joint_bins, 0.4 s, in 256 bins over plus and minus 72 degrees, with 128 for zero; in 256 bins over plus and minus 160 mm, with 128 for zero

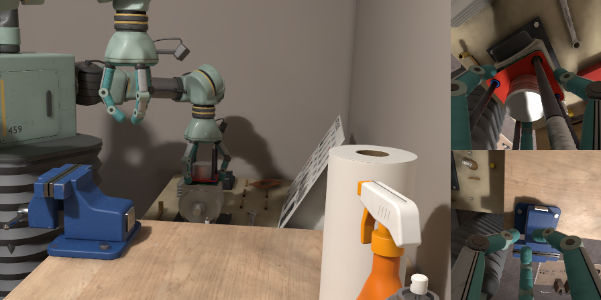R joints 123 18 -99 86 -98 115 -68, 482 -56 348, 0 0 -100, 11 -99 0, 22, tips 0 -19 146, 16 10 147, -16 10 146. L joints 76 69 -69 130 -130 123 47, 360 323 141, -1 -2 -100, 87 49 -2, 91, tips 0 52 147, 50 -25 147, -47 -25 146. Torso joints 296. Base. Camera 1174 -776 494, -55 81 -21, 83 56 3

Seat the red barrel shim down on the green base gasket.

128 128 128 128 128 128 128 40 128 128 128 128 128 128 128 128 128 128 128 128 128 128 128 128 161 128 132 129 143 123 129 114 122 129 128 128 128 128
